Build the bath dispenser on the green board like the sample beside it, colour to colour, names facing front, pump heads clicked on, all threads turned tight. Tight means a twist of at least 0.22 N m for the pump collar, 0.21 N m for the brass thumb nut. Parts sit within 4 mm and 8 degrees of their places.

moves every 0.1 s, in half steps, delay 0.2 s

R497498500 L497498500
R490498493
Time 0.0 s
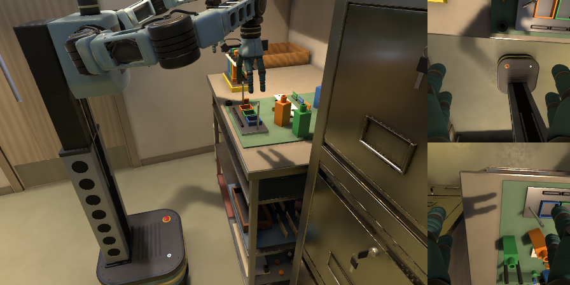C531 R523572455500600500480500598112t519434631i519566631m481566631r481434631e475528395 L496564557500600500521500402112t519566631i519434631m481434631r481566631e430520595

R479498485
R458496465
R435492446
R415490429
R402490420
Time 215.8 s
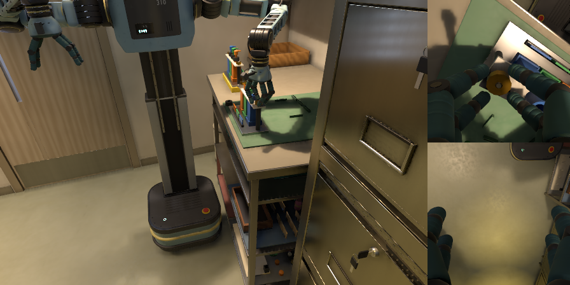C531 R369550465500600500597500522112t519434631i519566631m481566631r481434631e312519510 L535600484500600501428499570019t519517631i519482631m481482631r481518631e562529554

L501500501499360499500
L500500503500360500500
L500498503500362500500
L499498501500362500500e501494499
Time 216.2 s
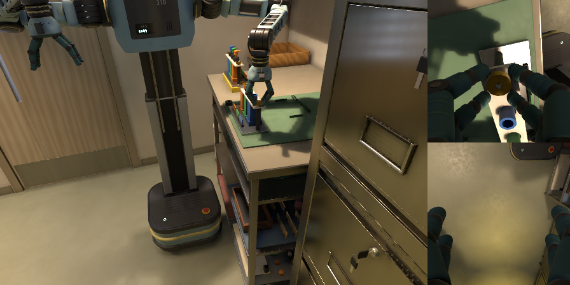C531 R369550465500600500597500522112t519434631i519566631m481566631r481434631e312519510 L535600484499600500400499498019t519517631i519482631m481483631r481518631e562530554

L499498501500362500500
L499498501500360500500
L500500503500360500500
L500500503500360500500
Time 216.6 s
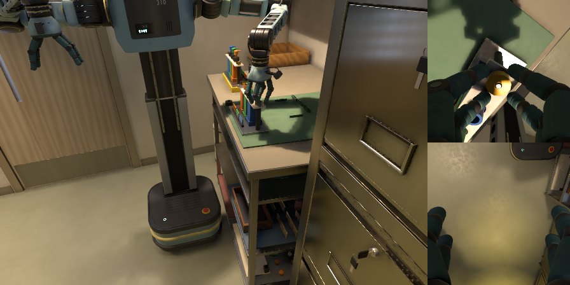C531 R369550465500600500597500522112t519434631i519566631m481566631r481434631e312519510 L535600484499600500431499427019t519517631i519482631m481483631r481518631e562529554

L500500503500362500500
L499498501500362500500
L499498501500362500500
L499498501500360500500
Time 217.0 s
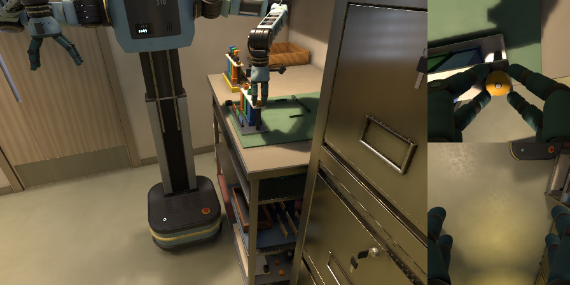C531 R369550465500600500597500522112t519434631i519566631m481566631r481434631e312519510 L535600484499600499504499400019t519517631i519482631m481483631r481518631e562529554

L500500503500360500500
L500500503500360500500
L500500503500362500500
L499500501500362500500
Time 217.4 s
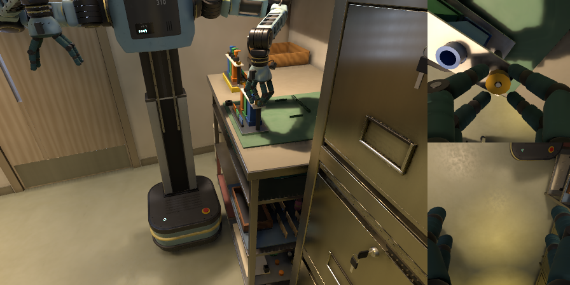C531 R369550465500600500597500522112t519434631i519566631m481566631r481434631e312519510 L535600484500600499574499433019t519517631i519482631m481483631r481518631e562529554

L499500501500386500500
L499500501500426500500
hold
hold
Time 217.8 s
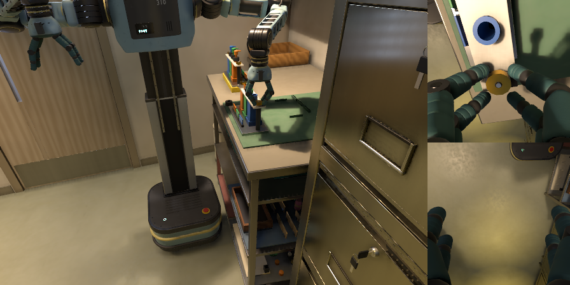C531 R369550465500600500597500522112t519434631i519566631m481566631r481434631e312519510 L535601484501600500600499503019t519517631i519482631m481483631r481518631e562530554

hold
hold
L500500503t500495500i500505500m500505500r500495500
L500502503
L500506503t500495500i500505500m500505500
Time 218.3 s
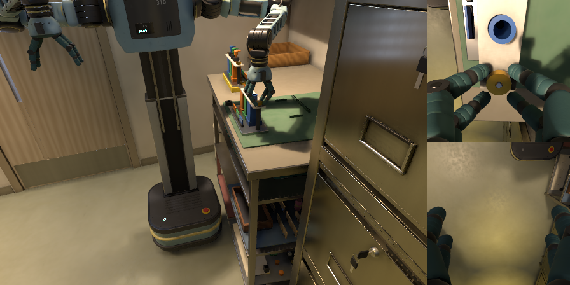C531 R369550465500600500597500522112t519434631i519566631m481566631r481434631e312519510 L535601484501600500598499518019t519517631i519482631m481483631r481518631e562530554

L500506503500508500500t500496500i500505500m500505500r500495500
L499506501500544500500t500498499i500503499m500503499r500497499
L499502501500586500500t500495498i500508497m500508497r500492497
L499500501500618500500t500494498i500510496m500510496r500490496
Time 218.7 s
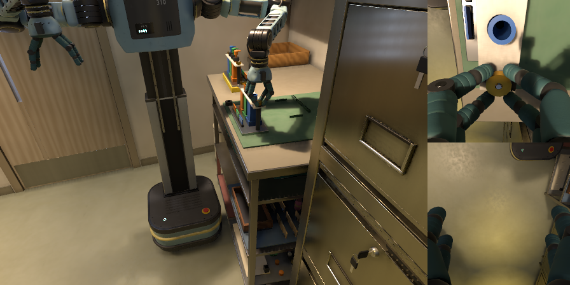C531 R369550465500600500597500522112t519434631i519566631m481566631r481434631e312519510 L535601484501600500599499515008t519511631i519488631m481489631r481512631e562530554

L501500501500632500500t500494498i500511496m500510496r500490496
L501500501500636500500t499494498i500510496m500509496r500490496
L501498501500638500500t499494497i500511495m500510495r500489495
L501498501500638500500r500490496e501492499
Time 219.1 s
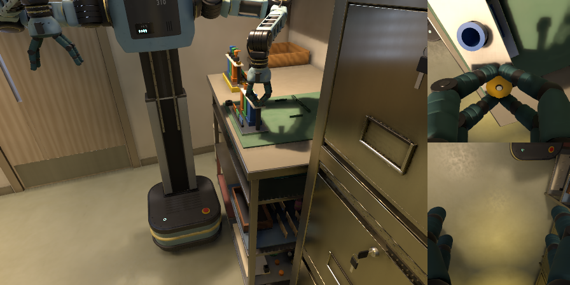C531 R369550465500600500597500522112t519434631i519566631m481566631r481434631e312519510 L535602484500600500589500453000t519507629i519492630m481494629r481508629e562530554

L501498501500638500500t500495498i500510496m500509496r500492497
L499498501500638500500t500496499i500508497m500508497r500493497
L499498501499638499500t500497499m500507497
L500498500499638499500i500507497r500494497
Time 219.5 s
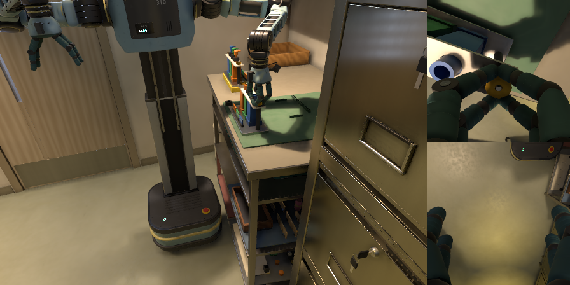C531 R369550465500600500597500522112t519434631i519566631m481566631r481434631e312519510 L535602484500600500539500408000t519506629i519493629m481494629r481506629e562530554

L500498500499638501500t499499500i500506498m500504499r500496499
L500498500500638500500t499500500i500504499m500502499r500498499
L500500500500638500500t499501501i500502500m500501500r500499500
L500500500500638500500m500501500r500499500
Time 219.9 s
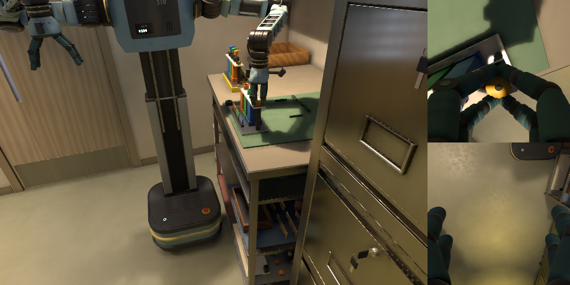C531 R369550465500600500597500522112t519434631i519566631m481566631r481434631e312519510 L535602484500600500462500407000t519506629i519492630m481494629r481507629e562529554

L500500500500638500500t499501500i500501499m500499500r500500501
L500500500500638500500i500501499
L500500500500638500500t500501500i500501500
L500500500500638500500t500501501
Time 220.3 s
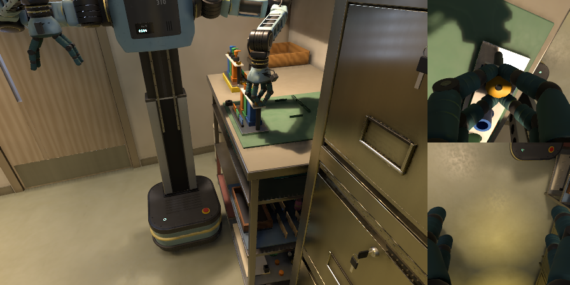C531 R369550465500600500597500522112t519434631i519566631m481566631r481434631e312519510 L535602484500600500408500461000t519507630i519492631m481493630r481508630e562530554

L499500501500638500500m500499500r500501500
L499500501500638500500
L499500501501638501500i500500499
L499502501501638501500i500500499m500499501
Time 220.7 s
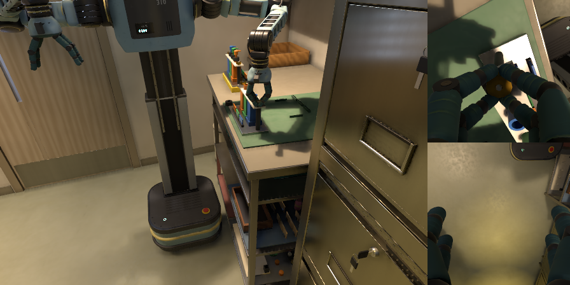C531 R369550465500600500597500522112t519434631i519566631m481566631r481434631e312519510 L535602484500600500407500538000t519508631i519492631m481493630r481508631e562530554

L499502501501638501500t499501500
L499500501500638500500
L499500501500630500500i500500501
L500500503500594500500t500501500
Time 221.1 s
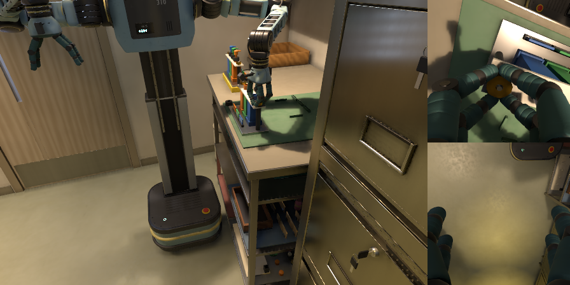C531 R369550465500600500597500522112t519434631i519566631m481566631r481434631e312519510 L535602484500600501461499592000t519508631i519491630m481493630r481509631e562530553

L500500503500552500500
hold
hold
hold
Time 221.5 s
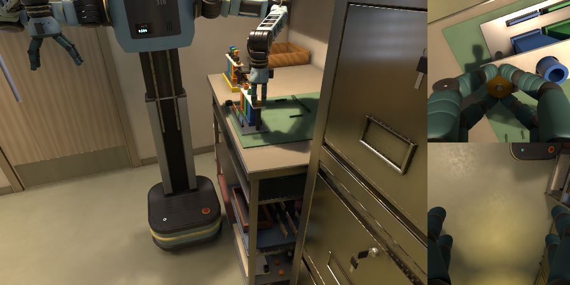C531 R369550465500600500597500522112t519434631i519566631m481566631r481434631e312519510 L535602484500600501520499598001t519508630i519491631m481493630r481509631e562530553

hold
Lt499502500i500498500m500497500r500501500
Lt499508501i500492500m500491501r500508501
Lt499515501i500485500m500484501r500515501
L500500503500498500500t500516500i500484500m500483500r500516500
L500492503500488500500t500513500i500486500m500488500r500513500
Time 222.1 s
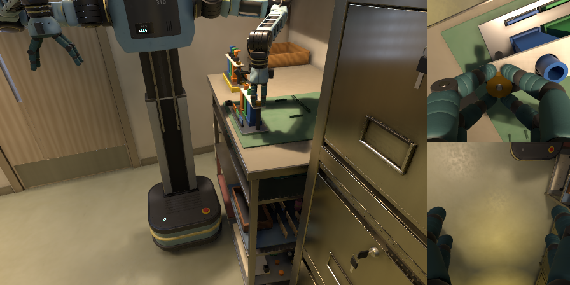C531 R369550465500600500597500522112t519434631i519566631m481566631r481434631e312519510 L535602484500600501521499598008t519512631i519488631m481489631r481512631e562530553

L499482501500472500500i500493500
L500472500500446500500t500502500r500503500
L500468500499420501500
L500476500497394500500t500499500e501488501
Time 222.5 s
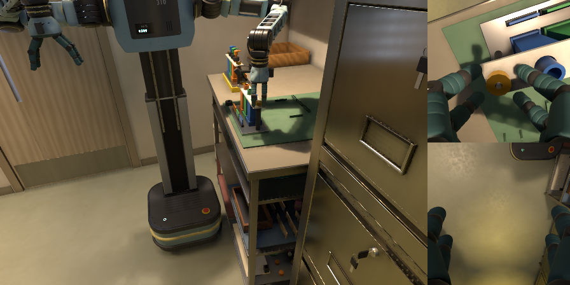C531 R369550465500600500597500522112t519434631i519566631m481566631r481434631e312519510 L535600484500600501513499599037t518527631i519474631m481475631r481526631e562530554

L499486499497376500500e501492501
L500494497497366500500e501494499
L500498497499364501500
L503498497497362503500
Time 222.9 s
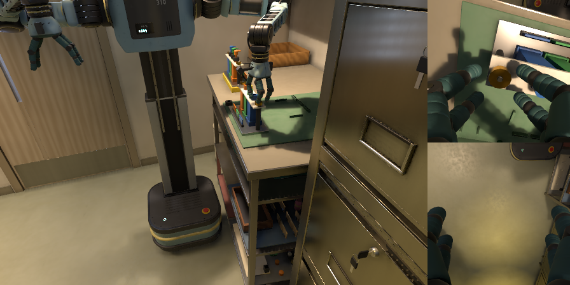C531 R369550465500600500597500522112t519434631i519566631m481566631r481434631e312519510 L535597484500600500455500589036t518526631i519474631m481474631r481526631e562528554

L501498499496362501500
L501498499496362501500
L500498497496362501500
L500498497497362503500
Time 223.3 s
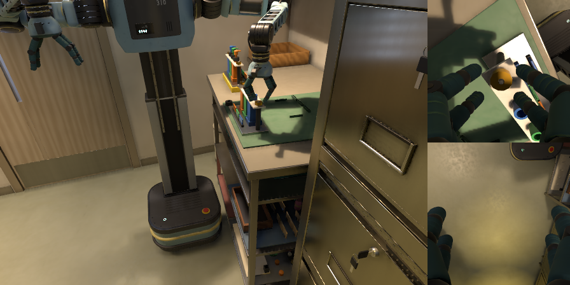C531 R369550465500600500597500522112t519434631i519566631m481566631r481434631e312519510 L535597483500600498405500531036t518526631i519474631m481474631r481526631e562528554

L500498497496362504500
L500498497496362504500
L501498499496362504500
L501498499497362506500
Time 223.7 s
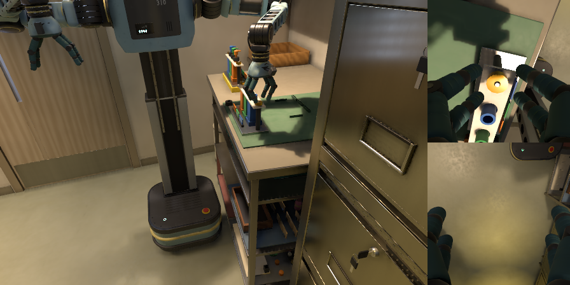C531 R369550465500600500597500522112t519434631i519566631m481566631r481434631e312519510 L535596482500600496411499455036t518526631i519474631m481474631r481526631e562528555

L501498499496362507500
L500498497496362507500
L500498497496362507500
L500498497496362507500
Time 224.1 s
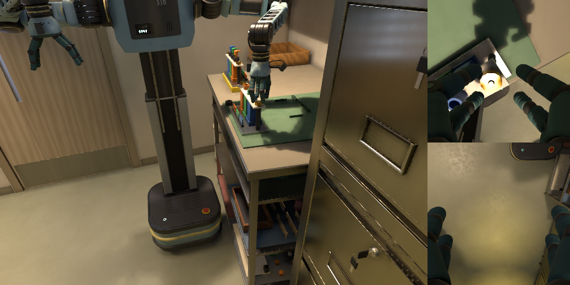C531 R369550465500600500597500522112t519434631i519566631m481566631r481434631e312519510 L535596481501600495469495405036t518526631i519474631m481474631r481526631e562528555

L500498497496362507500
L500498497496362507500
L500498497494362509500
L500500497496362510500
